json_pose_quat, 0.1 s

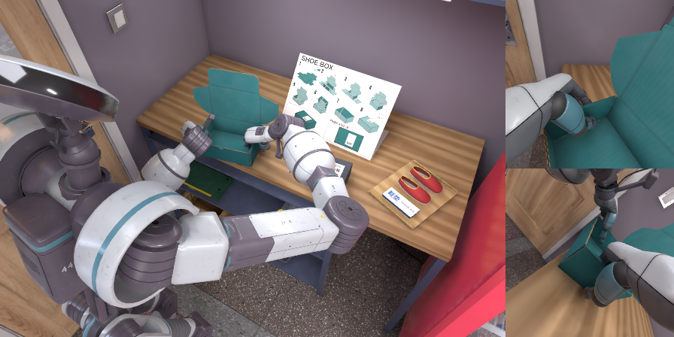R 691 44 882, 26 21 -94, -30 95 13, 7, tips 21 42 152, 28 69 152, 5 72 153. L 624 263 904, 65 5 -76, 8 -100 0, 4, tips 21 -46 152, 30 -73 154, 5 -69 153. Base. Camera -82 -587 1953, 49 42 -77, 60 -80 -6
{"right": {"position": [0.691, 0.044, 0.882], "rotation": [0.146, -0.141, 0.975, 0.087], "gripper": 0.007, "thumb": [0.021, 0.042, 0.152], "index": [0.028, 0.069, 0.152], "middle": [0.005, 0.072, 0.153]}, "left": {"position": [0.624, 0.263, 0.904], "rotation": [0.011, -0.936, -0.036, -0.349], "gripper": 0.004, "thumb": [0.021, -0.046, 0.152], "index": [0.030, -0.073, 0.154], "middle": [0.005, -0.069, 0.153]}, "base": [0.000, 0.000, 0.000]}

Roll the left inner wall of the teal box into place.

{"right": {"position": [0.692, 0.042, 0.870], "rotation": [0.144, -0.142, 0.976, 0.083], "gripper": 0.027, "thumb": [0.022, 0.033, 0.153], "index": [0.030, 0.085, 0.154], "middle": [0.005, 0.081, 0.154]}, "left": {"position": [0.626, 0.262, 0.902], "rotation": [0.011, -0.937, -0.035, -0.348], "gripper": 0.000, "thumb": [0.026, -0.067, 0.144], "index": [0.029, -0.057, 0.148], "middle": [0.006, -0.060, 0.149]}}
